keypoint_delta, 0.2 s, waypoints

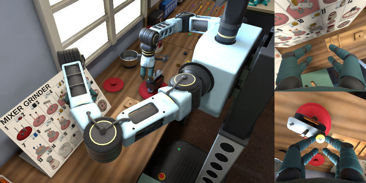R 49 680 796, 0 100 -1, -22 -1 -98, 20, tips 18 -18 131, 19 18 131, -19 14 130, -19 -13 130. L -217 614 545, 1 100 0, 76 0 65, 43, tips 19 30 131, 19 -30 131, -19 -29 131, -19 30 131. Base. Camera 815, 0 70 71, 100 0 0

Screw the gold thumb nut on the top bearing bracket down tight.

R500500500497500485503500515t500504499i500491497m500496499r500503499 L500500500503500503496500497t500500500i500500500m500501500r500500500 B500500500
